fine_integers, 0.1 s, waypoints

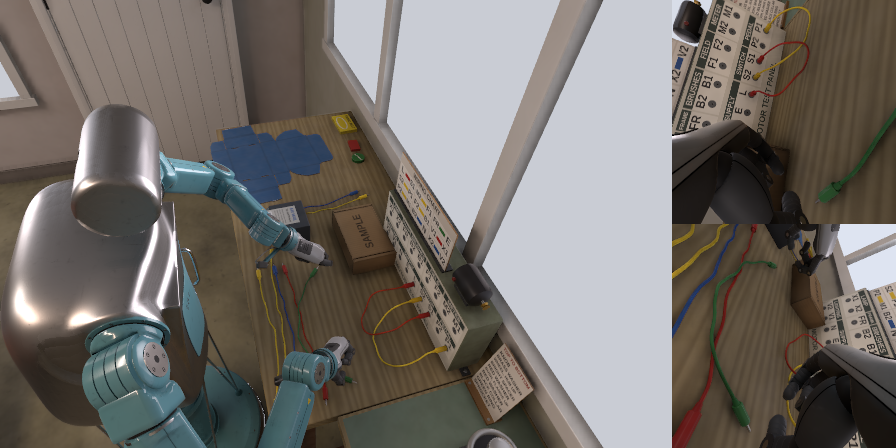R 461 -181 821, 37 -21 -91, 52 85 2, 11, tips 18 28 106, 17 66 108, 7 43 74. L 470 154 821, 23 35 -91, -85 52 -2, 12, tips 18 -28 107, 18 -67 107, 7 -43 74. Base. Camera 279 -590 1800, 22 65 -73, 96 -29 3
46127,-18065,82138,7433,26130,-1402,1139,1758,2822,10616,1737,6576,10802,664,4346,7405,47023,15404,82126,-13440,23883,2769,1224,1782,-2778,10661,1750,-6681,10735,655,-4324,7444,0,0,0

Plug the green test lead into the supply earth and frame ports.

46162,-18014,78278,9246,25534,-1831,1298,1755,2708,10623,1707,6681,10799,664,4349,7418,46591,15615,78470,-11413,24790,2336,1340,1778,-2784,10668,1725,-6725,10761,655,-4326,7373,31,-19,-1
